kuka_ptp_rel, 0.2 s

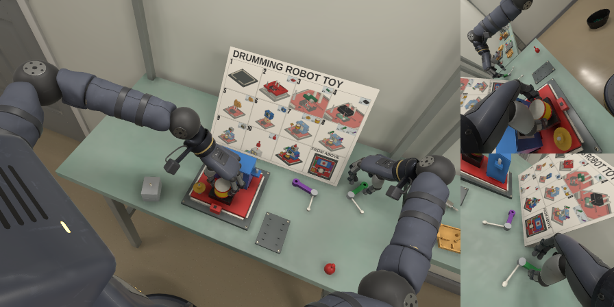R joints 62 43 -37 47 87 -82 -66, 644 -402 847, 1 0 -100, 52 85 1, 28, tips 15 25 125, 24 68 126, 7 68 125, -10 40 66, -21 40 59. L joints 95 24 -104 102 100 -40 -17, 459 -54 872, 3 0 -100, -2 100 0, 36, tips 15 -20 124, 23 -71 125, 6 -71 125, -10 -42 56, -22 -42 51. Torso joints 616. Base. Camera 65 -207 1591, 56 20 -80, 40 -92 5

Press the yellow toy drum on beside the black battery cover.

R: PTP_REL {A1 0.15, A2 -0.18, A3 -0.05, A4 -0.49, A5 -0.04, A6 -0.01, A7 -0.26}
R: GRIP(27.6)
L: PTP_REL {A1 -1.29, A2 -0.28, A3 -0.51, A4 -0.58, A5 -1.04, A6 0.75, A7 -0.23}
L: GRIP(21.2)
